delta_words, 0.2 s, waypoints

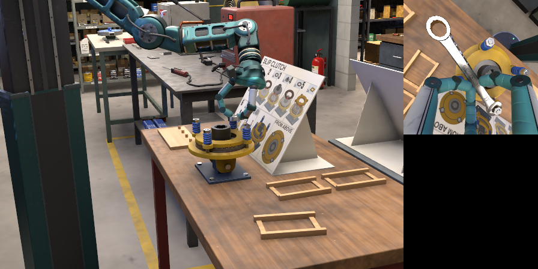R 85 368 1329, -26 95 -17, -40 5 91, 10, tips 0 -8 135, 21 12 137, -6 3 136. Base. Camera 529, -1 29 96, 100 4 0

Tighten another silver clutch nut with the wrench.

R left 2 down 1 away 6 close 9t500503498i494497496m506497496 B500500500
